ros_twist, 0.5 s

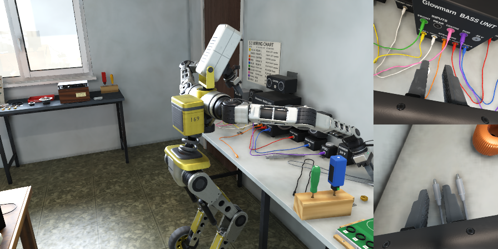R 577 -560 30, 25 -51 -82, -89 -45 0, 23. L 390 222 280, 57 0 -82, 1 -100 0, 23. Base. Camera -627 -1273 698, 38 87 -33, 91 -41 -4

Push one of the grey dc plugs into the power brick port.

right_twist: {linear: {x: 0.001, y: -0.004, z: -0.030}, angular: {x: 0.00, y: 0.00, z: 0.00}}
right_gripper: {position: 0.023}
left_twist: {linear: {x: 0.000, y: 0.000, z: 0.000}, angular: {x: 0.00, y: 0.00, z: 0.00}}
left_gripper: {position: 0.023}
cmd_vel: {linear: {x: 0.000, y: 0.000}, angular: {z: 0.000}}
